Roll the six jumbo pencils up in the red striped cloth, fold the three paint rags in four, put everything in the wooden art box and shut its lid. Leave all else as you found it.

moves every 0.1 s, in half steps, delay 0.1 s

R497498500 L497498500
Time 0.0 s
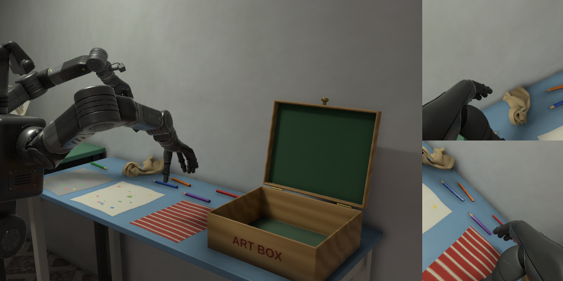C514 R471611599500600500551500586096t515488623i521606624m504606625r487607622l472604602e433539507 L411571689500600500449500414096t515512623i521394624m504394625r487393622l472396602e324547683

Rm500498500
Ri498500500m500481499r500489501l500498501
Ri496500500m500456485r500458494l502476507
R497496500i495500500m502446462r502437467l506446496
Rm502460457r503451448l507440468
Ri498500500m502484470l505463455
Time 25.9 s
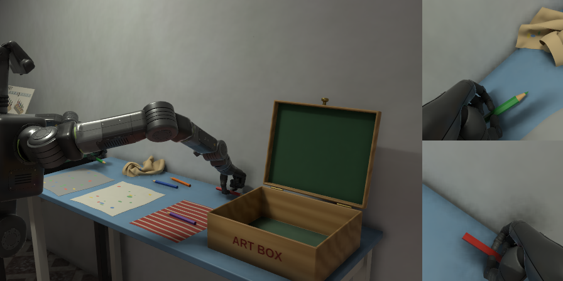C514 R518644640500600499567500574002t518534606i518557607m507545564r490542558l478541552e462559565 L369639735500600500429500430002t519467607i519444608m506456564r490458557l478459552e274587697

R485450484
R478444474
R465454461
R453474450500498500500
R446490441
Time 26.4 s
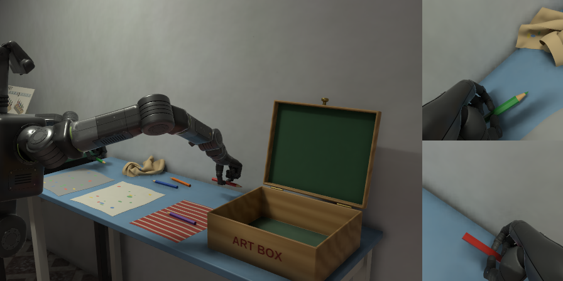C514 R513634634501600499567500574002t518534606i518557607m507545564r490542558l478541552e461553557 L369639735501600500429500430002t519467607i519444608m506456564r490458557l478459552e274587697

R445494439
R444496437500498503500
R444496437
R442496439498498501500e476518417
R440496440500498500500e470492435
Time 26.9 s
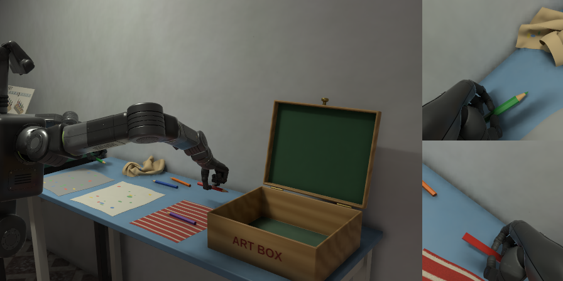C514 R498633618500600500566500575002t518534606i518557607m507545564r490542558l478541552e456555531 L369639735501600500428500430002t519467607i519444608m506456564r490458557l478459552e274587697

R442496439e463460450
R445494436498498501500
R444494435
R444496435498498501500
R442496436
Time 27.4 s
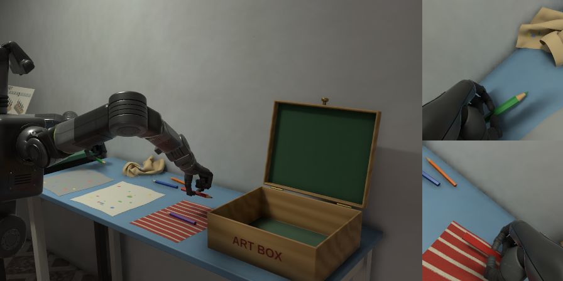C514 R484633602500600500565500576002t518534606i518557607m507545564r490542558l478541552e446543521 L369639735501600500429500430002t519467607i519444608m506456564r490458557l478459552e274588697

R446496438498498501500
R446500441498498501500
R449506444
R460520458
R473532472
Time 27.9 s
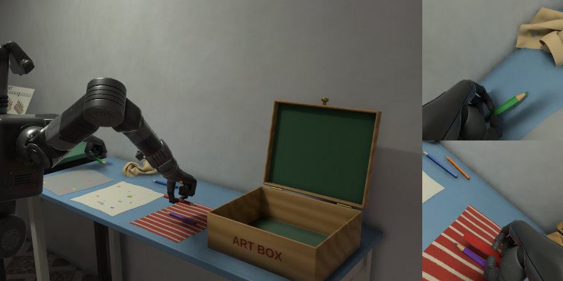C514 R473634589500600500564500577002t518534606i518557607m507545564r490542558l478541552e437537513 L369639735501600500429500430002t519467607i519444608m506456564r490458557l478459552e274588697

R485536487
R492530493
R496516498
hold
hold
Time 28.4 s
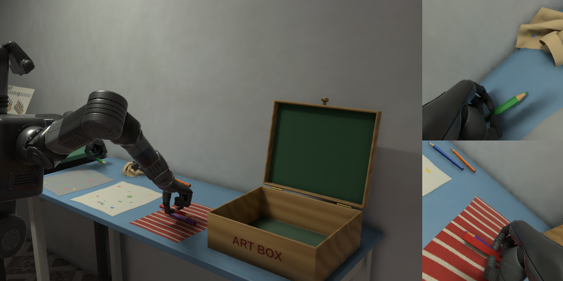C514 R471641586499600500564500577002t518534606i519557607m507545564r490542558l478541552e437543509 L369639735500600500429500430002t519467607i519444608m506456564r490458557l478459552e274588697

R497500500
R497504500
R497508500502498499500
R497510500
R496512501
R496510501
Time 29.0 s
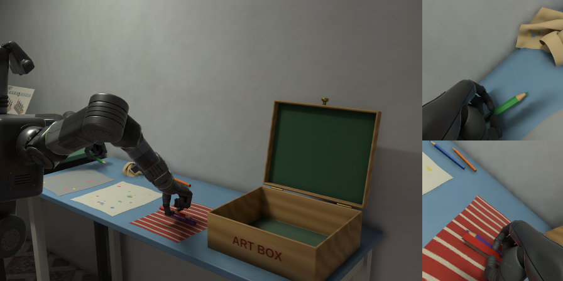C514 R470643586500600500563500578002t518534606i518557607m507545564r490542558l478541552e438546508 L369639735500600500429500430002t519467607i519444608m506456564r490458557l478459552e274588697

R497506500499500498500
R497502500i501497499
R497500500t500501500i500499500
Rt500499500i500501500
Rt500498500
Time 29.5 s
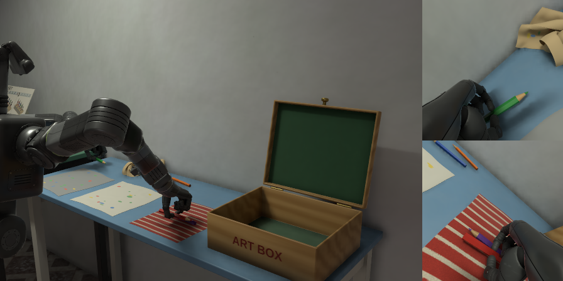C514 R470645587500600500563500578003t518533607i519558608m507545564r490542558l478541552e439548508 L369639735500600500429500430002t519467607i519444608m506456564r490458557l478459552e274588697

Rt500498500i500502499 Lt500496498i500503498
Rt500496500i499505500m500500502r500500501l500499501
Rt500495500i499508500m500499505r500499504l500499504
Rm500500506r500499504
Rm500500506r500500504l500500503
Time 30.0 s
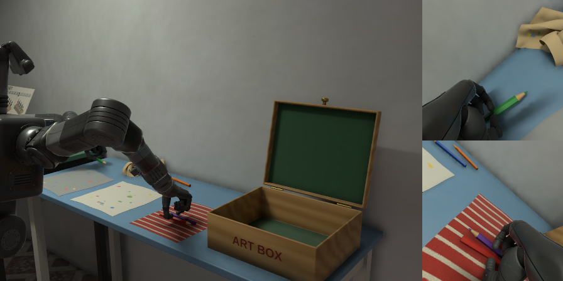C514 R470645587500600500563500578010t518529606i518563607m507544567r490541559l478541554e439548508 L369639735500600500429500430002t519466607i519444608m506456564r490458557l478459552e274588697

Rm500500504r500500503
Rm500499503l500500502
Rr500500502
Rr500500502
Rr500499502l501499502
hold
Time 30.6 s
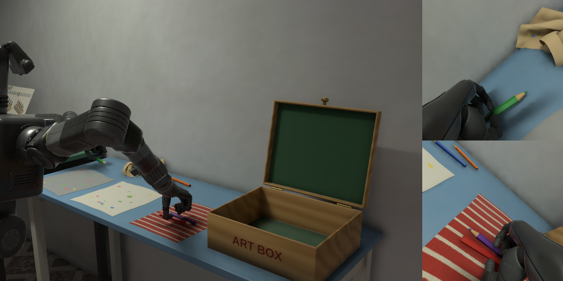C514 R470645586500600500563500578013t518527606i517567607m507543574r490540566l479539559e439548508 L369639735500600500429500430002t519466607i519444608m506456564r490458557l478459552e274588697

hold
R498490501
R498482501
R497474500
R497468500i500501500
R499466498
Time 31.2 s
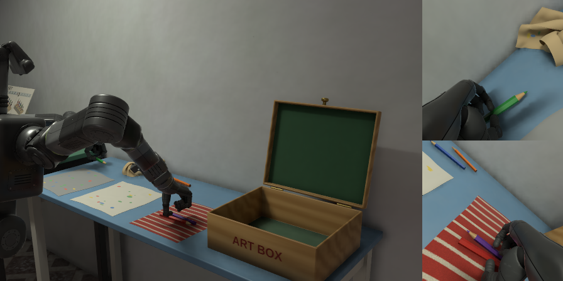C514 R470641587500600500563500578013t518527606i517567607m507543574r490540567l479539559e437544508 L369639735500600500429500430002t519466607i519444608m506456564r490458557l478459552e274588697

R499468498
R497476500
R498482501
hold
R499494498
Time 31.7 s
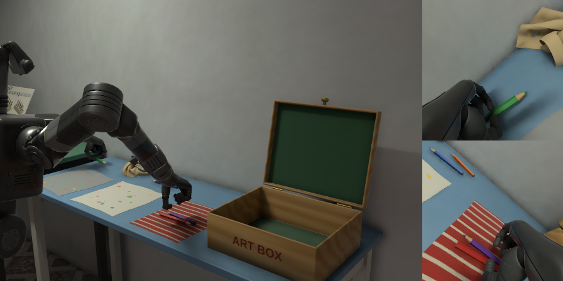C514 R470636587500600500563500578014t518527606i517567607m507543574r490540567l479539559e435539510 L369639735500600500429500430002t519466607i519444608m506456564r490458557l478459552e274588697

hold
hold
Lt499496498
R496498508
R492496526
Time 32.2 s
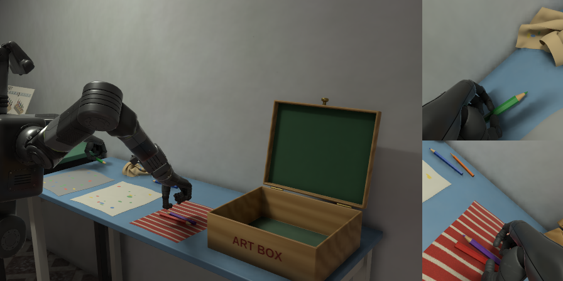C514 R470636587500600500563500578014t518527606i517567607m507543574r490540567l479539559e435538510 L369639735500600500429500430002t518466607i519444608m506456564r490458557l478459552e274588697

R488494550
R484494571500498500500
R481494583
R479494590
R480492592502498499500
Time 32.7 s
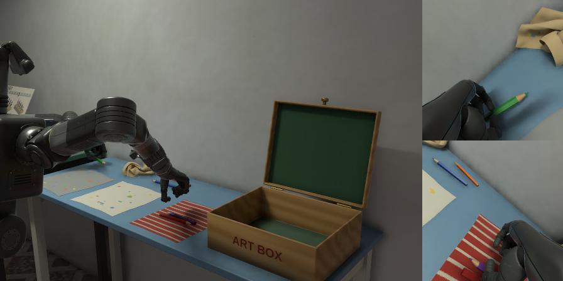C514 R467635602500600500562500578014t518527606i517567607m507543574r490540567l479539559e443547513 L369639735500600500429500430002t518466607i519444608m506456564r490458557l478459552e274588697

R480492589
R480492589
R479492587
R479494587
R480492589500498500500e516646602
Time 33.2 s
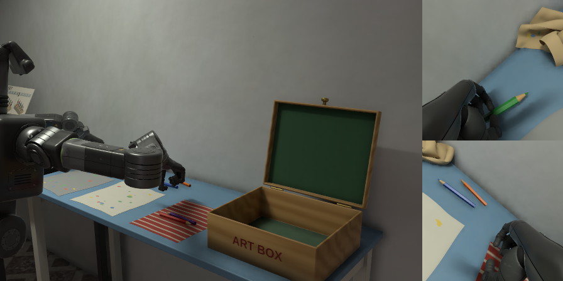C514 R462634625500600500562500579014t518527606i517567607m507543574r490540567l479539559e456581524 L369639735500600500429500430002t518466607i519444608m506456564r490458557l478459552e274588697

R479492590
R479492590
R478494588
R479492587502498499500
R480494589
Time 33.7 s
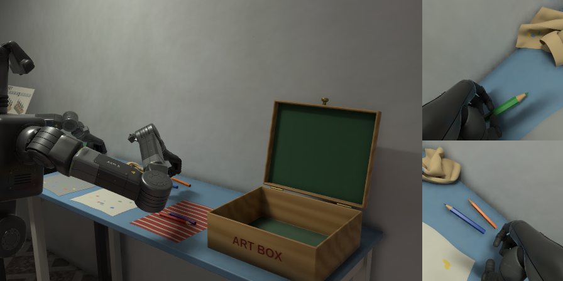C514 R458632647500600500561500579014t518527606i517567607m507543574r490540567l479539559e458608551 L369639735500600500429500430002t518466607i519444608m506456564r490458557l478459552e274587697

R481498586
R482508578
R488522563
R494532545
R498530530
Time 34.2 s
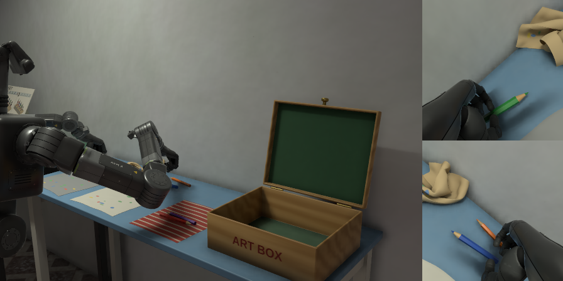C514 R454636667500600500560500580014t518527606i517567607m507543574r490540567l479539559e453615574 L369639735501600500429500430002t518466607i519444608m506456564r490458557l478459552e274587697

R498520517
hold
R498500501
hold
R499498498
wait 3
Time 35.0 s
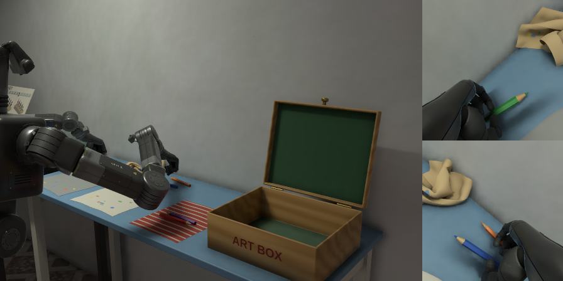C514 R454639670500600501560499580014t518527606i517567607m507543574r490540567l479539559e452616576 L369639735501600500429500430002t518466607i519444608m506456564r490458557l478459552e274587697

R500498497
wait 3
R499504498
R499512498
R499522498498500501500
R499526498
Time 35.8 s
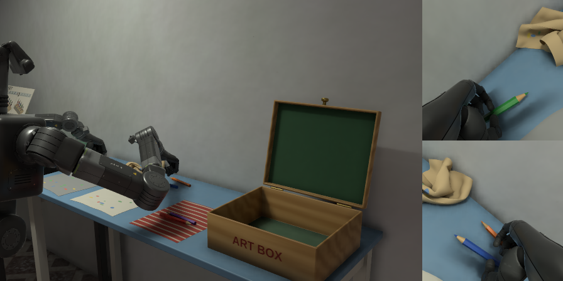C514 R454640670500600501560499580014t518527606i517567607m507543574r490540567l479539559e452617575 L369639735501600500429500430002t518466607i519444608m506456564r490458557l478459552e274587697

R500526500
R499522498
R499516498499500498500
R499512498
hold
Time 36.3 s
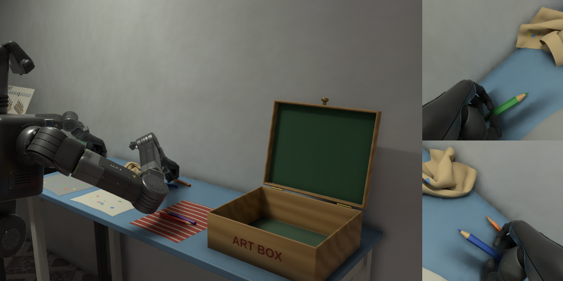C514 R454647670500600499560500580014t518527606i517567607m507543574r490540567l479539559e451619574 L369639735501600500429500430002t518466607i519444608m506456564r490458557l478459552e274587697

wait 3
R499498498
R499500498
hold
R499502498
hold
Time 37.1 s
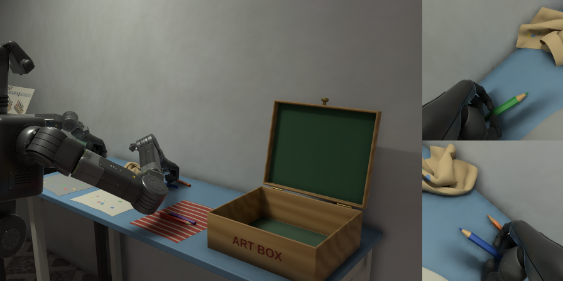C514 R454648670500600499560500580014t518527606i517567607m507543574r490540567l479539559e451620574 L369639735501600500429500430002t518466607i519444608m506456564r490458557l478459552e274587697

R499502498
hold
R499502498
hold
hold
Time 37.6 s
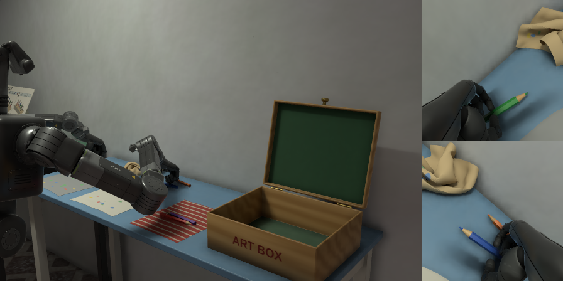C514 R454649670500600499560500580014t518527606i517567607m507543574r490540567l479539559e451620574 L369639735501600500429500430002t518466607i519444608m506456564r490458557l478459552e274587697

hold
Rt500505500i500496501
hold
Ri500496501
R500500497i501495500
Rt500501500i501495500
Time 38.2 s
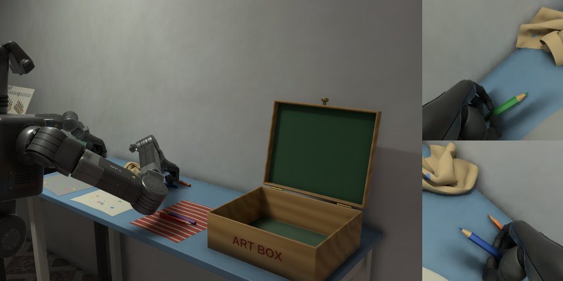C514 R454649670500600500560500580007t518532606i518563608m507543574r490540567l479539559e451620574 L369639735501600500429500430002t518466607i519444608m506456564r490458557l478459552e274587697

Rt500501500i501495500
R499500498t500502500i500496501
Rt500499500i499500500
Rt500502499i500498499m500500499r500500498l500500499
Rt500503498m500500497r500500497l500500497
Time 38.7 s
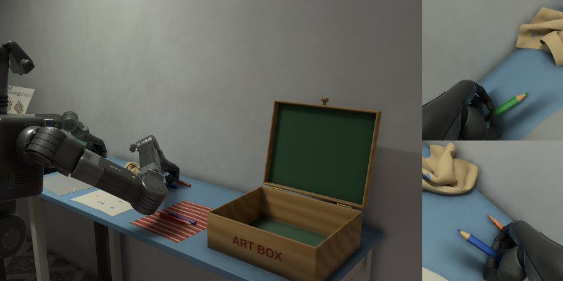C514 R454649670500600500560500580004t518532607i518559608m507543574r490540566l479539559e451620574 L369639735501600500429500430002t518466607i519444608m506456564r490458557l478459552e274587697

Rt500504498i500496499r500500497
Rm500500497r500500497l501500497
Rm500500497r500500497
Rt500503499m500500497r500500497l501501498
R499500498m500500497r500500497l500500498
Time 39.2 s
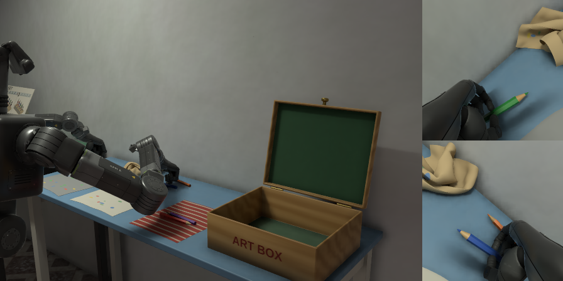C514 R454649670500600500560500580002t518534606i518558607m507543569r491540562l479539555e451620574 L369639735501600500429500430002t518466607i519444608m506456564r490458557l478459552e274587697

Ri501496498m500500497l500500498 Lt499497498i501505497
hold
Rm500501498r499501499l500501499
R499498498
hold
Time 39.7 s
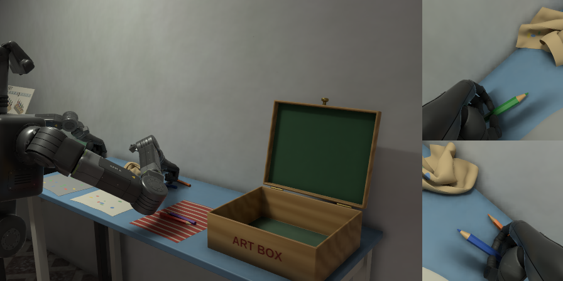C514 R454649670500600499560500580003t518534606i519558607m507544565r490540559l479541553e451620574 L369639735501600500429500430002t518466607i519444608m506456564r490458557l478459552e274587697

Rr500501499l500501499
hold
hold
R499492498
R499484498
R499476498
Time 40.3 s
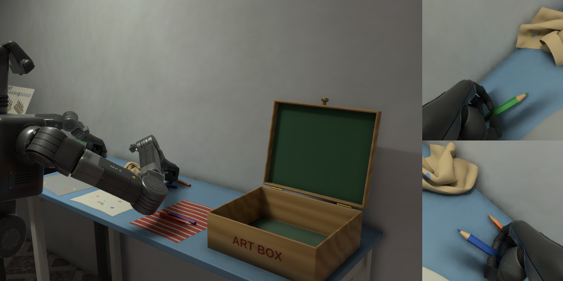C514 R454648670500600499560500580002t518534606i519558607m507544565r490541558l478542552e451620574 L369639735501600500429500430002t518466607i519444608m506456564r490458557l478459552e274587697

R499474498
R499468496
R501460489
R504448479
R505442468
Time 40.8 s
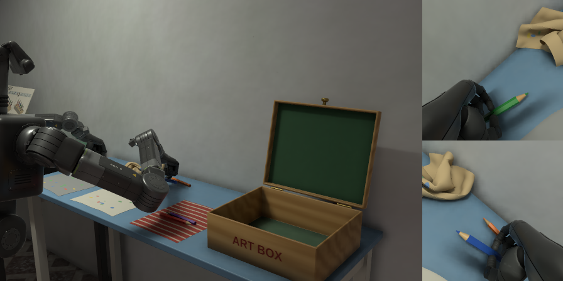C514 R454642669500600500560500580002t518534606i519558607m507544565r490541558l478542552e452618575 L369639735501600500429500430002t518466607i519444608m506456564r490458557l478459552e274587697

R507452451
R510472434
R514490423
R516494419
R516496416
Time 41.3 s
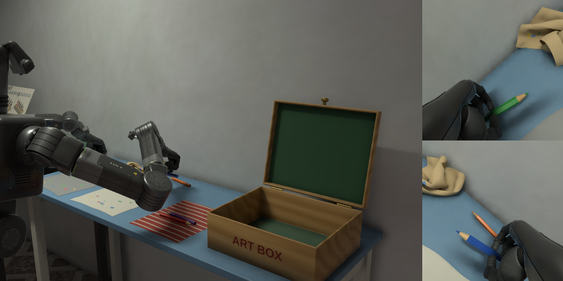C514 R457633654500600500560500580002t518534606i519558607m507544565r490541558l478542552e456612559 L369639735501600500429500430002t518466607i519444608m506456564r490458557l478459552e274587697

R515496415500502500500
R516498416
R516498416e501432398
R514496418
R515496415500502500500
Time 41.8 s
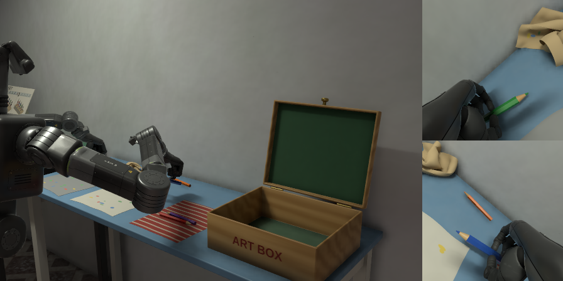C514 R461633635501600500561500579002t517534606i519558607m507544565r490541558l478542552e457602539 L369639735501600500429500430002t518466607i519444608m506456564r490458557l478459552e274587697

R513496419
R513496419e472310431
R513494419
R516494416
R513494416500502503500
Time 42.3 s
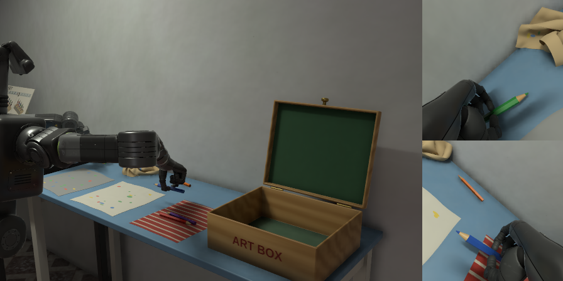C514 R465633615501600500562500579002t517534606i519558607m507544565r490541558l478542552e452563519 L369639735500600500429500430002t518466607i519444608m506456564r490458557l478459552e274588697

R515494415
R516494416
R514498418
R514502421500502500500
R512510427
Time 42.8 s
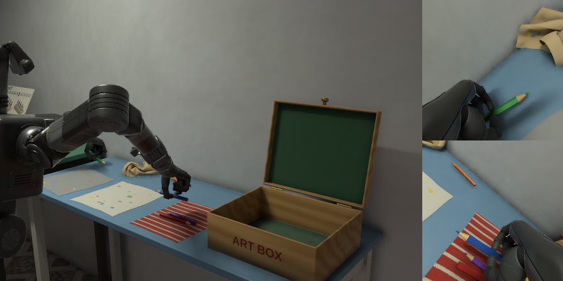C514 R469632594500600500562500578002t517534606i519558607m507544565r490541558l478542552e437539512 L369639735501600500429500430002t518466607i519444608m506456564r490458557l478459552e274588697

R507524444
R499538460
R496538478t501503499i500497499r500501499
R496530485
R497516492
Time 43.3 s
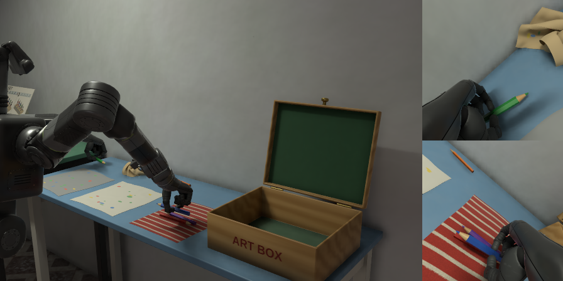C514 R471639581499600500563500578002t518534606i518558607m507544565r490542557l478542552e433540507 L369639735500600500429500430002t518466607i519444608m506456564r490458557l478459552e274588697

hold
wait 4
R498496501
R497496502
hold
hold
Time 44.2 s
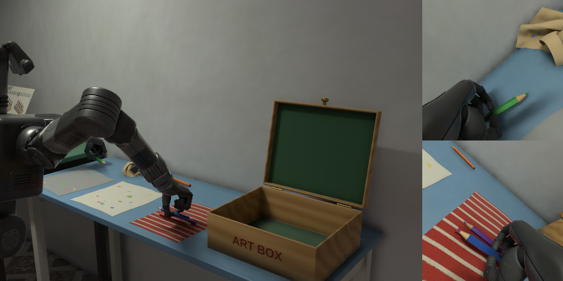C514 R471641581499600500563500578002t518534606i518558607m507544565r490542557l478542552e434541507 L369639735500600500429500430002t518466607i519444608m506456564r490458557l478459552e274588697

hold
R499500498
R499504498
R499508498502498499500
R497510500
R497510500
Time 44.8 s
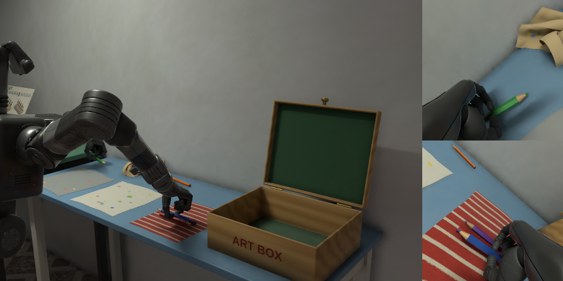C514 R471642581500600500562500578002t518534606i518558607m507544565r490542557l478542552e434543506 L369639735500600500429500430002t518466607i519444608m506456564r490458557l478459552e274588697

R499510498499500498500
R499508498
hold
R497500500t500501500i500499500
Rt500499500i500501500
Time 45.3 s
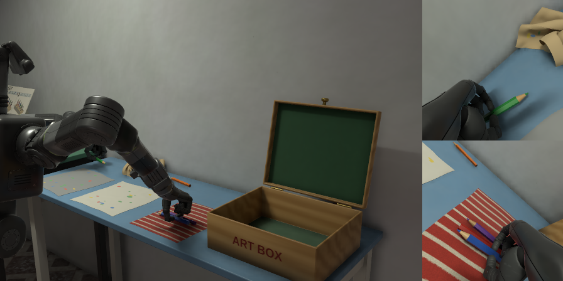C514 R471645581500600500562500578003t518534606i518558607m507544565r490542557l478542552e435546505 L369639735500600500429500430002t518466607i519444608m506456564r490458557l478459552e274588697

Rt500498500
Rt500498500i500502500
Rt500497500i500503500
Rt500495500i499507500m500499504r500498503l500500502
Ri499506500m500500506r500498506l500500503
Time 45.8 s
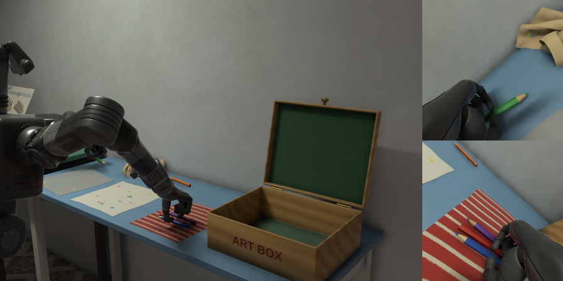C514 R471645581500600500562500578009t518529606i518562608m507544566r490541558l478542552e435546505 L369639735500600500429500430002t518466607i519444608m506456564r490458557l478459552e274588697

Rt499498500m500499507l500499504
Rm500500505
Ri500501500r500500502l501498504
Rm499500502r500500502
Rr500500502l501499503
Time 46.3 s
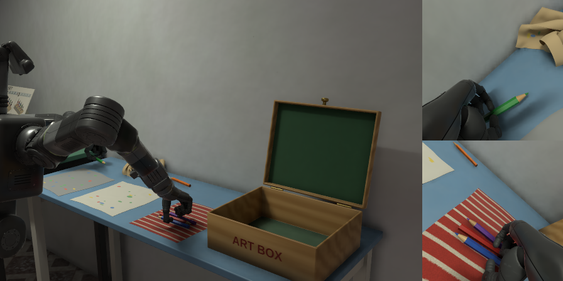C514 R471645581500600500562500578013t517527606i517566608m507544573r490540564l479540558e435546505 L369639735500600500429500430002t518466607i519444608m506456564r490458557l478459552e274588697

Rm500500501r500500502
Rl500500501
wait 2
R499490498
R497482500t500499500
R497472500
R497466500i500501500
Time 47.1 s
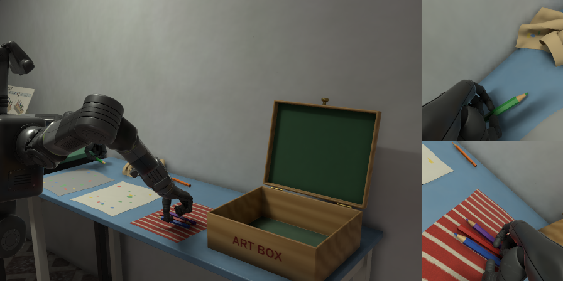C514 R471643581500600500562500578013t517527606i517567608m506543574r490540566l479539560e434543506 L369639735500600500429500430002t518466607i519444608m506456564r490458557l478459552e274588697

R499464498
R497468500
R497476500
R497482500
hold
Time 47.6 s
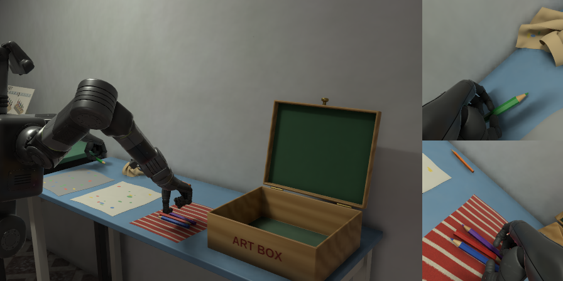C514 R471636580500600500562500578014t517526606i517568608m506543574r490540566l479539560e431535509 L369639735500600500429500430002t518466607i519444608m506456564r490458557l478459552e274588697

hold
hold
R498496514
R499496534
R498494560500504500500
